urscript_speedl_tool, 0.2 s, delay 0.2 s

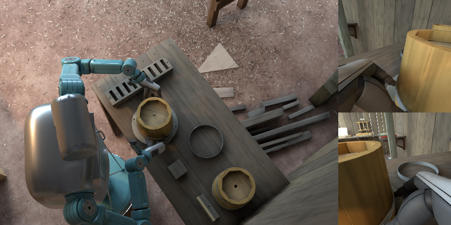R -34 1631 473, -7 71 70, 100 0 9, 53, tips 16 0 126, 16 92 127, 6 44 75. L -49 1629 659, 7 71 -70, -100 0 -9, 53, tips 18 2 126, 16 -89 128, 6 -43 74. Base. Camera 1683, 2 94 35, 100 -2 0

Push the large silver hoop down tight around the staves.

speedl(in_tool([0.120, -0.001, -0.145, 0.00, 0.00, 0.00]), a=5) # right
rq_move(112) # right
set_thumb([-0.027, -0.082, -0.012]) # right
set_index([-0.011, 0.052, -0.014]) # right
set_middle([0.000, 0.000, 0.000]) # right
speedl(in_tool([0.123, -0.005, -0.141, 0.00, 0.00, 0.00]), a=5) # left
rq_move(104) # left
set_thumb([-0.037, 0.072, -0.013]) # left
set_index([-0.012, -0.090, -0.011]) # left
set_middle([0.000, 0.000, 0.000]) # left
set_base([0.000, 0.000, 0.00])
